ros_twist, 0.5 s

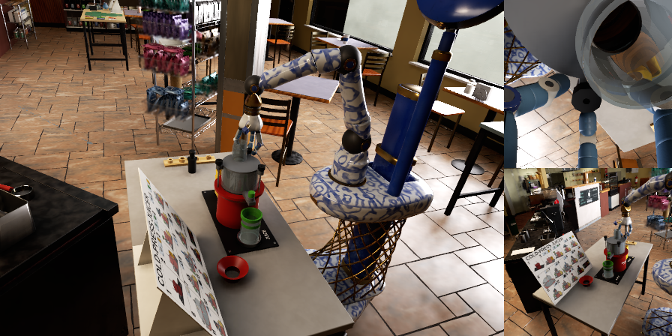R 472 -108 273, 0 0 -100, 45 -89 0, 37, tips 0 -27 147, 23 13 147, -23 13 147. Base. Camera 924 1011 878, -34 -80 -50, -94 34 9

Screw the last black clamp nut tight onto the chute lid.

twist: {linear: {x: 0.000, y: 0.000, z: 0.000}, angular: {x: 0.00, y: -0.01, z: 0.00}}
gripper: {position: 0.024}
thumb: {thumb_x: 0.000, thumb_y: 0.018, thumb_z: 0.000}
index: {index_x: -0.011, index_y: -0.007, index_z: 0.000}
middle: {middle_x: 0.013, middle_y: -0.007, middle_z: 0.000}
cmd_vel: {linear: {x: 0.000, y: 0.000}, angular: {z: 0.000}}
